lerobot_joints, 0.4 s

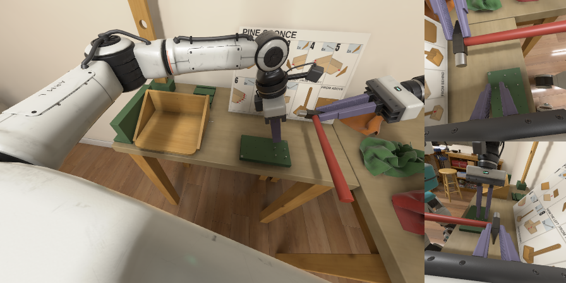R joints 74 33 -51 43 -60 101 -85, 571 -174 121, -16 85 -50, 98 18 0, 20. L joints 91 15 -87 84 95 -71 -12, 498 -67 57, 6 -37 -93, -99 -16 0, 21. Torso joints 291. Base. Head 20 52. Camera 141 26 413, 58 21 -79, 34 -94 0
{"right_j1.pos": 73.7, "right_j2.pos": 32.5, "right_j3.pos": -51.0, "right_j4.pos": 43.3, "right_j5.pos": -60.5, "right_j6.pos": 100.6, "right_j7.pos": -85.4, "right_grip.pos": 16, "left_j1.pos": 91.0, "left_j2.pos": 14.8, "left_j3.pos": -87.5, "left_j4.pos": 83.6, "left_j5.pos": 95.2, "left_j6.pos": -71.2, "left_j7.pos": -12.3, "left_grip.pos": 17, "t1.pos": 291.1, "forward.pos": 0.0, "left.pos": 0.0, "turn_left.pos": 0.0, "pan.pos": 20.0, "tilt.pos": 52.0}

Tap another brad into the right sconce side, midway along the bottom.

{"right_j1.pos": 73.9, "right_j2.pos": 32.4, "right_j3.pos": -51.1, "right_j4.pos": 43.0, "right_j5.pos": -60.4, "right_j6.pos": 100.9, "right_j7.pos": -85.1, "right_grip.pos": 0, "left_j1.pos": 89.2, "left_j2.pos": 14.8, "left_j3.pos": -88.3, "left_j4.pos": 83.7, "left_j5.pos": 93.6, "left_j6.pos": -69.7, "left_j7.pos": -12.5, "left_grip.pos": 17, "t1.pos": 291.2, "forward.pos": 0.0, "left.pos": 0.1, "turn_left.pos": 0.0, "pan.pos": 19.9, "tilt.pos": 52.0}
